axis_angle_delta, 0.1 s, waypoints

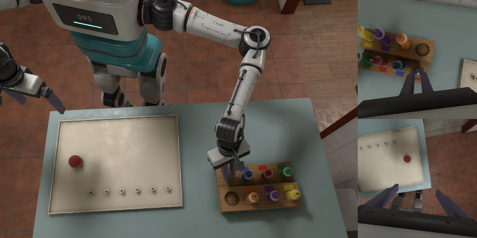R 435 -68 243, 0 0 -100, 0 -100 0, 128. L 466 579 65, 26 21 -94, 63 -77 0, 17. Base. Camera 691 455 1030, -37 -10 -92, -25 97 0

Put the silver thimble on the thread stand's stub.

right position: 0.0 -0.1 0.1
left position: 0.0 0.0 -0.4; rotation: 0.11 0.08 -0.99 0.5; gripper: 1.3
base: 0.0 0.0 0.0
